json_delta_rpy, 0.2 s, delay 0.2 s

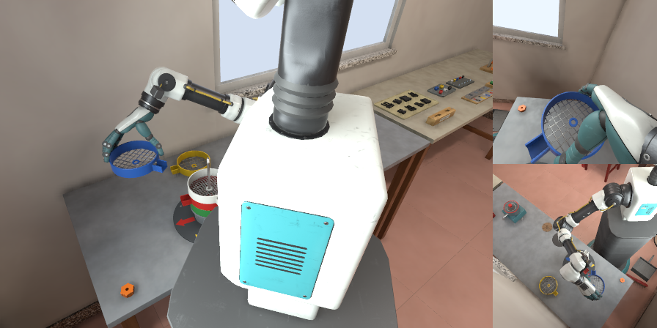R 424 -280 260, -20 37 -91, 87 49 0, 96, tips 16 -22 117, 21 119 116, 4 118 119, -12 114 118, -28 109 99. Base. Camera -16 307 790, 16 -76 -63, -97 -24 3

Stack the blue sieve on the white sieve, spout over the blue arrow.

{"arm": {"position": {"x": -13.6, "y": -8.3, "z": 14.8}, "rotation": {"roll": -0.1, "pitch": -0.1, "yaw": 8.1}}}
